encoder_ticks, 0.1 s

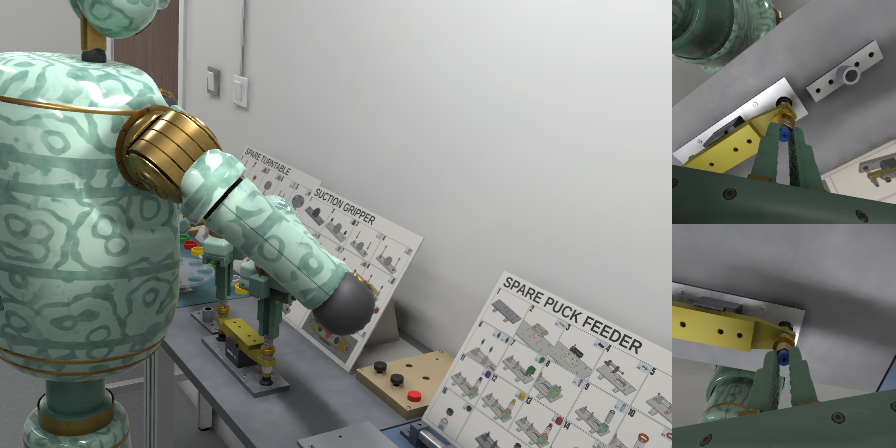R joints 44 37 -70 126 95 -125 -73, 308 -131 118, 0 0 -100, 26 -97 0, 12. L joints 87 22 -114 113 95 -81 62, 343 65 118, 1 0 -100, 84 54 0, 12. Torso joints 407. Base. Camera -519 -1181 741, 65 70 -30, 75 -66 7
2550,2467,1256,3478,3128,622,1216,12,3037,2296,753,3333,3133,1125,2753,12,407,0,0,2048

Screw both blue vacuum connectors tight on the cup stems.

2552,2468,1247,3473,3117,633,1539,0,3024,2296,761,3329,3128,1113,2426,0,408,0,0,2048
